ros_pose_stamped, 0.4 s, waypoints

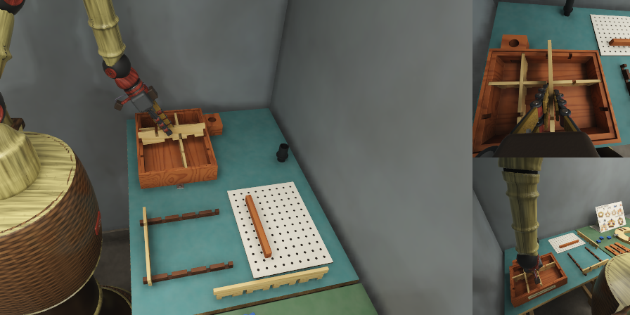R 379 391 969, 49 -5 -87, 10 -99 11, 8. Base. Camera 432 -581 1743, 15 72 -68, 99 -14 8
pose: {position: {x: 0.3791, y: 0.3908, z: 0.9695}, orientation: {x: 0.965, y: 0.061, z: 0.253, w: 0.041}}
gripper: {position: 0.0084}
base: {forward: 0.0000, left: 0.0000, turn_left: 0.000}

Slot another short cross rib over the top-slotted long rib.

pose: {position: {x: 0.3782, y: 0.3911, z: 0.9634}, orientation: {x: 0.970, y: 0.066, z: 0.229, w: 0.039}}
gripper: {position: 0.0000}
base: {forward: 0.0001, left: 0.0000, turn_left: 0.000}
